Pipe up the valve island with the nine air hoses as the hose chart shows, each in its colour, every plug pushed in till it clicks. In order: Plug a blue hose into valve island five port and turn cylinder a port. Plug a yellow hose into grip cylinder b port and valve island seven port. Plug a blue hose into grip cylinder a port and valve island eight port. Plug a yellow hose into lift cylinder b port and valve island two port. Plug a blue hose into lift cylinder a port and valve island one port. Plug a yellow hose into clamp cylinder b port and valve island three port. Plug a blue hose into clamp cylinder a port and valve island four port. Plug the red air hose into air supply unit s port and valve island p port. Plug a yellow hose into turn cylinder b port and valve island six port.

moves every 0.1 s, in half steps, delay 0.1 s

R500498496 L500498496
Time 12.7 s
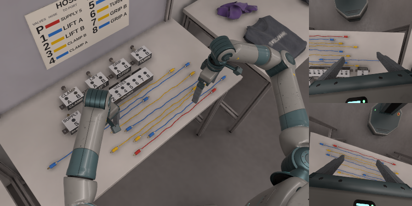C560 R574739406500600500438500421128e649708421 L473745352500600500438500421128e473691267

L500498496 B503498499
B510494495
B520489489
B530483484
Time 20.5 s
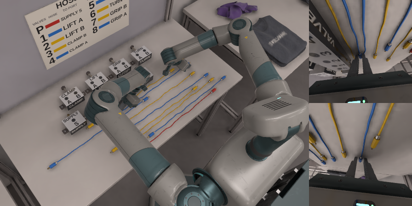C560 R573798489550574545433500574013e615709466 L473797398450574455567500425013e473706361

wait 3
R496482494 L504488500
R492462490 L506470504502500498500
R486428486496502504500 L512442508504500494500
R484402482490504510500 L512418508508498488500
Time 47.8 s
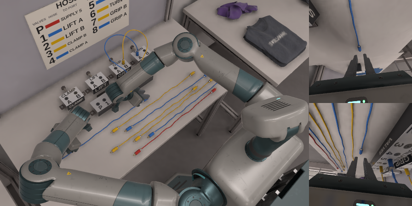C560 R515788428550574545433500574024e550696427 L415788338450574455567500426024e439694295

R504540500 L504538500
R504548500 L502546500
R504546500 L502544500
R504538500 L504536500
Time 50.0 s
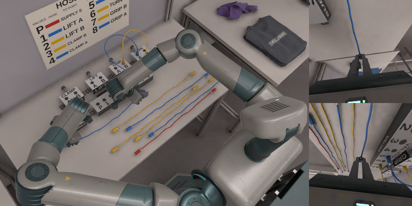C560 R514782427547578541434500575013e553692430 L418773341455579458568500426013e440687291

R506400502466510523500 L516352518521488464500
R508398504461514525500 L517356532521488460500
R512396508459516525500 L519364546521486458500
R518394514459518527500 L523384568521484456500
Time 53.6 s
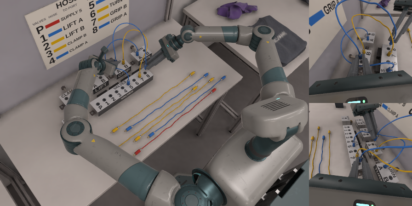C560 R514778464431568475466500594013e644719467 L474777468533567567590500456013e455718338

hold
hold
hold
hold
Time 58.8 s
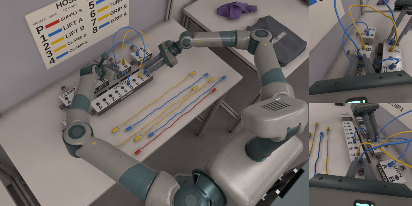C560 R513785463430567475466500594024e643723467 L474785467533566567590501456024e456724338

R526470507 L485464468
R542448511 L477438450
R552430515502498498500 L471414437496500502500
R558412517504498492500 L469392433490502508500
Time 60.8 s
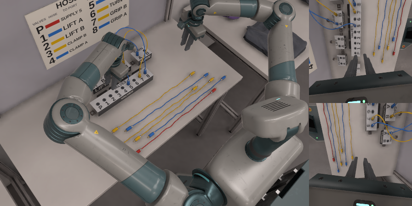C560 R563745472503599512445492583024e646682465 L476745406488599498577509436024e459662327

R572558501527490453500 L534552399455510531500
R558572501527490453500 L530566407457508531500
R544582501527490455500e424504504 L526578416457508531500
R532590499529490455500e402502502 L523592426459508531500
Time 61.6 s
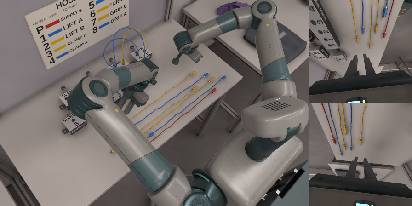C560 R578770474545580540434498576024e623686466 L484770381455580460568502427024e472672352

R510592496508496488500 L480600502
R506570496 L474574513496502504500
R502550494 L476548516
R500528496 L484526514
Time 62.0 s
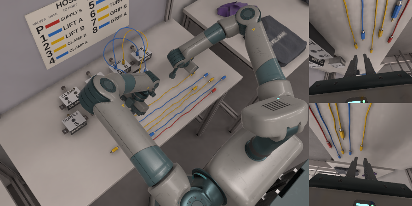C560 R579784474550574545433500574024e617693466 L482784381451574455567500426024e474681357

R500514496500500500500
R500504498 L496504502
hold
hold
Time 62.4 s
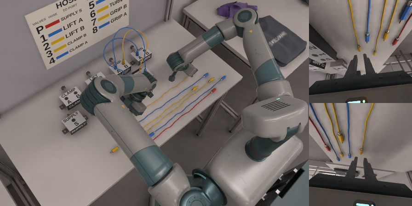C560 R579788474550574545433500574024e616696466 L479788383450574455567500426024e474684358

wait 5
R500510496 L500510498
R500522496 L500524498
R500538498 L500540498
R500546498 L498548500e498552510
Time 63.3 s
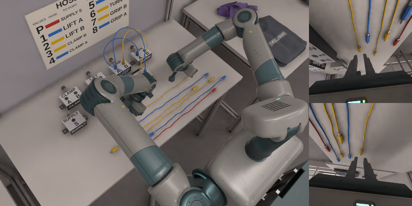C560 R579789473550574545433500574024e616697466 L479789383450575455567500426024e474685359

R500544498 L500546498e494556506
R500536498 L500538498500500500500e490556502
R500522496 L500522498
R500510496
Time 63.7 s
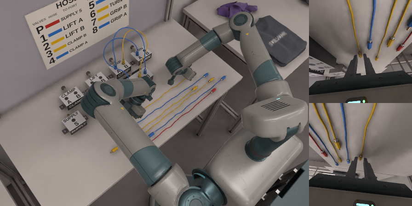C560 R579797474550574545433500574024e614702466 L479797383450574455567500426024e473694359

L500504496
R500500498500500500476 L500500496500500500476
R500498498
hold
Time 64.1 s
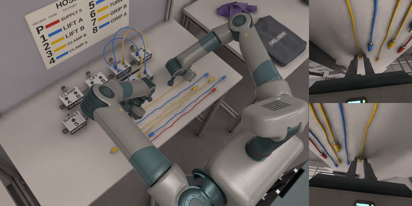C560 R579798473550574545433500574022e614702466 L479798383450574455567500426013e473695359

hold
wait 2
R496480494 L504484500
R492460490 L506468504
R486428486500500504500 L510444506502500498500
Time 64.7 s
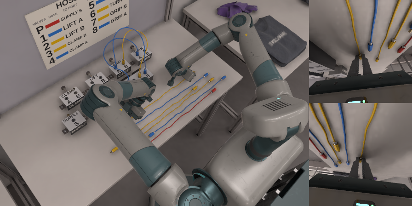C560 R579798473550574545433500574013e614702466 L479798383450574455567500426013e473695359

R486400484498502506500 L510424506506498494500
R486376484494508514500 L508406504510496488500
R488364486490512520500e558418497 L506394500514494480500
R488360488483518528500e576420496 L502390498519492470500
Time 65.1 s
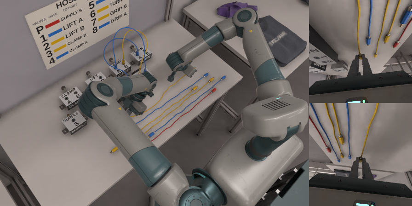C560 R577782471547577543434498575013e619691466 L481785384453577457568500426013e470684354

R486364488479520532500e584428494 L500390496521490464500
R480372488477524536500e578440492 L494392498523486458500
R470382485475524536500 L488396500523486456500
R458396485475526538500 L480400506523484456500
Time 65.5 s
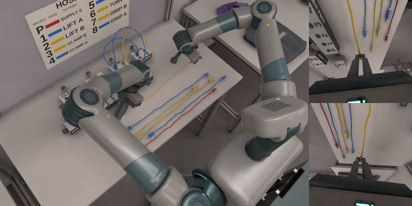C560 R575764470538587531442496581013e630682465 L481771384468588464571496429013e463676342

R446410485475526538500 L472406511523482456500
R436430485477528538500 L460412519523480456500e458494415
R426446483477528538500 L449420529523480458500
R420464480479530538500 L441434539525480460500
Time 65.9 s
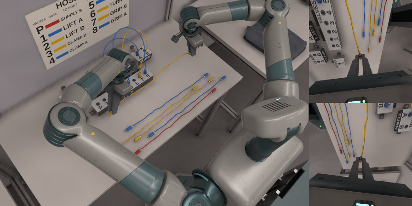C560 R568749468523596514455497589013e637677464 L477756386494596473575487435013e454672326

R414478478481530540500 L435448547527478465500
R408490474483530540500 L433462555531478467500
R401494470485530542500 L437472565533478471500
R391498458487530544500e484514504 L445482575535478475500
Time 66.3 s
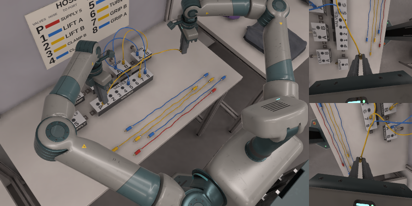C560 R554744465504600502470499595013e637678465 L467747393516598487578479442013e449675317

R379496448491528544500e476514504 L456492583536478479500
R371498437493526544500e464512503 L472496593538478481500
R363498427495524544500 L486498600540480485500
R360498421497524544500 L498498604540482487500
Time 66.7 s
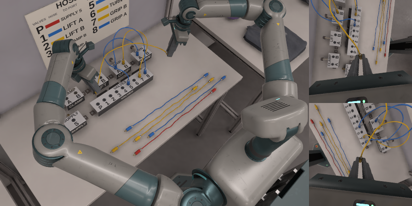C560 R534744457479598497487500599013e632681465 L459745408531595511583479448013e446683316

R360498419499522544500 L504500606542484491500
R362498417499520544500 L508504606542484493500
R362498415501520546500e424514494 L510508606544486493500
R362500417501518546500 L508516604546486495500
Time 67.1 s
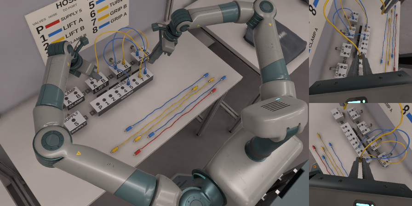C560 R512744445457590501500499600013e622683465 L459745425534588533586485451013e446689317

R362506417503518548500 L504524602548488495500e496558512
R363516423503516546500 L496538596546490497500e496572508
R365532427503514542500 L490552586542492497500e500580514
R379556438503510534500 L485570572534494499500
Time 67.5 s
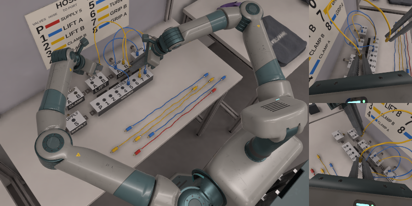C560 R493746435440579506509499600013e612686464 L459748439534578553588493454013e445695318

R395584448502506524500 L483588558526496499500
R421604462502504516500e422600482 L485596540
R446614475e442596485 L491598526508498500500
R472612485e464588487 L496592512e512550518
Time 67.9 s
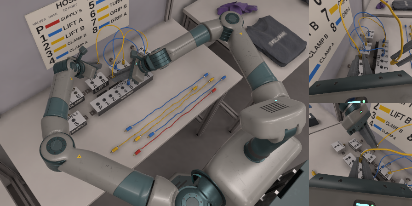C560 R475757427429570510514500599013e597699461 L456761449533568565589499455013e445708321

R488602492e480580492 L502582504e512558516
R498578496 L502560500
R502558498 L504542500
R502536498 L502526498
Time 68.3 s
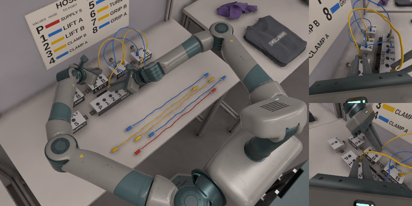C560 R471773425428568511515500599013e592711459 L455774451533567566590500456013e447716322

R502518498 L502512498
L502504498
hold
hold
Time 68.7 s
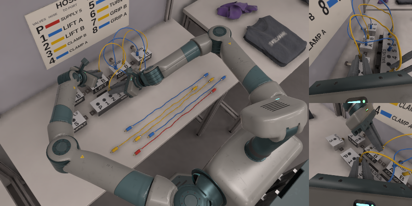C560 R471778425428568511515500599013e592715459 L455778451533567566590500456013e447719323

hold
hold
hold
R504498500 L506496500
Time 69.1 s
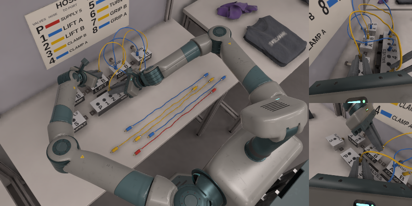C560 R471778425428568511515500599013e592715459 L455778451533567566590500456013e447719323

hold
hold
R504498500
hold
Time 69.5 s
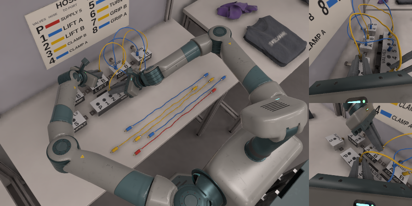C560 R471778425428568511515500599013e592715459 L456778451533567566590500456013e447719323

hold
R504506498500500502500 L502504500502500500500
R504512498500500504500 L502512500
R504518498 L502518500
R502520500 L502518500502500500500
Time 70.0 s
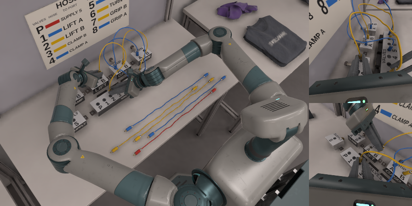C560 R471779425427568511515500599013e593717459 L456779451533567567590500456013e447720323

R502518500 L504516500
R502518500 L504516498
R502518498 L504518498
R502522498e496516496 L502520498
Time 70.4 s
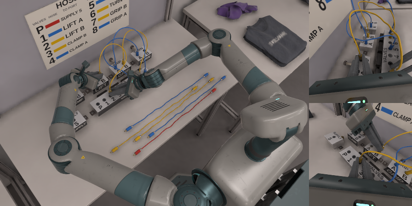C560 R471782425426567510514500599013e593720459 L456783451533567567590500456013e448722323

R504526500e496516496 L502524498
R504532500500500500500e496516496 L502532498
R502540500 L502538500
R502542500 L504542500
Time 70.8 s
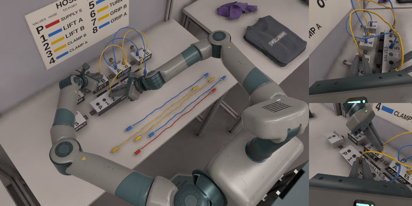C560 R471784425425565511514500599013e594723459 L456784451533565568590501456013e448725323

R502542500 L504542500
R502534500
hold
hold
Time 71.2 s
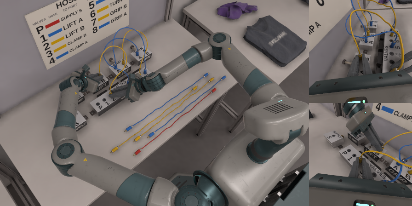C560 R471785425424564511514500599013e594724459 L456785451533564569590501456013e449727323

hold
R504520500 L504520500
R504510500 L504508500
R504502500 L504500500
R504498500 L504496498
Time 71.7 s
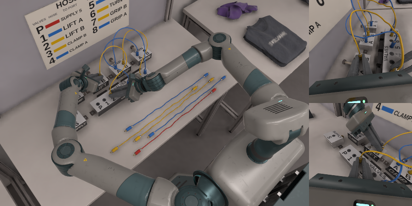C560 R471785425424564511514500599013e594724459 L456785451533565569590501456013e449726323

R504496500
L504494498
hold
hold
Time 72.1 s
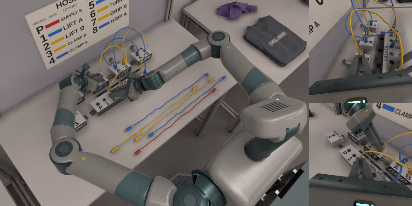C560 R471785425426566510514500599013e594723459 L456785451533566567590500456013e448725323

hold
R504496500500500500511 L504496498500500500511
hold
hold
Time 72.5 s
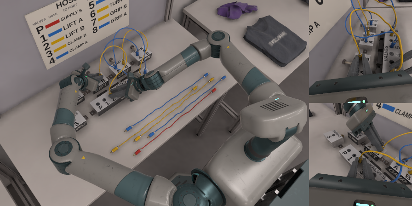C560 R471785425426567510514500599024e594722459 L456785451533567567590500456013e448724323

L502498498
R504498500 L500498498
R514488498 L496490490
R530472495 L492478480
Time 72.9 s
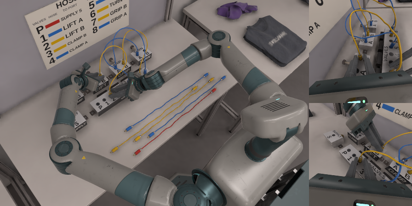C560 R472785425426567510514500599024e594722459 L456785451533567567590500456024e448724323

R548446491e530460517 L487460466
R562422489502500498500 L483442454
R570400489502498494500 L477426448498500502500
R572384489504496488500 L477414446494502506500
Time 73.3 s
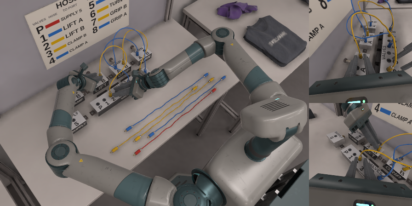C560 R477779424426567510514500599024e598717461 L454780447533567567590500456024e446721319

R574376491506492480500e534368511 L477406448488504510500
R576374496509488472500e530348501 L479402450480506514500
R584382504509484464500e534342493 L483400452474508519500
R596398514511482458500 L489402452468508523500
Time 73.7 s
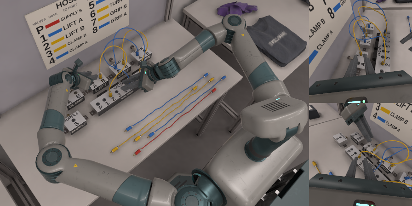C560 R490758423433573510510495599024e605693463 L449765438530572562589502454024e443707312

R610418526511482454500 L499408448465508527500
R617440536511480452500 L513416442463508529500e520388524
R623460546513480452500 L529430435461510531500
R625476550513480452500 L543442429459510531500
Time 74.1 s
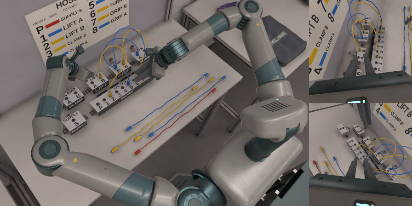C560 R504746427448585510500489599024e612679462 L449752431523584549587505450024e444694314

R627488555513480452500 L555456427459510531500
R627496557513480450500e542468497 L565470425461510529500
R627498559513480450500e538472497 L571482427461510529500
R627498561513480450500e532474495 L575490427461510529500
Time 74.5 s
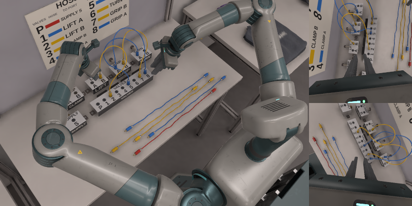C560 R523744435469594512486483598024e621673462 L456745421510595529583508444024e448679316

R627498559513480450500e530482497 L577498428459510529500
R627498559513480450500e528484497 L579502430459510529500
R627500559513482450500e526486497 L577508430461510529500
R625502560513482452500 L575516431461510529500
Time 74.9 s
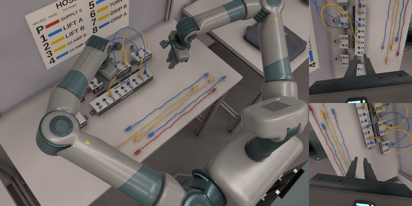C560 R542744444492598516471482594024e627669461 L468744410495600509578509438024e453668321

R625510558513482452500 L573526431461510529500
R623518558515480452500 L571538435461510529500
R621532558515480450500 L567550439461510529500e562490591
R615546556515480450500 L561560445461510529500
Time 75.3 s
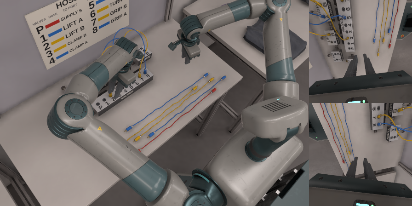C560 R561745454515596524457484589024e632668461 L480748399479597489573508432024e461662331

R609562552513480450500e496526510 L553572451461510529500
R603574548513482452500e488534512 L547580455461510529500
R597588544513482454500e482544514 L541590461463510527500
R591600542513484460500 L537596465467508525500
